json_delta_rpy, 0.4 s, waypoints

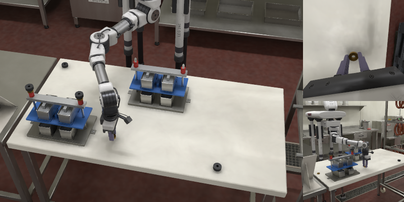R 897 -13 837, 0 -1 -100, 100 6 0, 27. Base. Camera 1965 420 2140, -70 -17 -69, -22 98 -1

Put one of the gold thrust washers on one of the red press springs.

{"arm": {"position": {"x": -114.0, "y": 6.6, "z": 115.7}, "rotation": {"roll": 0.3, "pitch": 0.1, "yaw": 0.1}, "grip": 0.14}, "base": {"forward": -0.1, "left": 0.0, "turn_left": 0.0}}
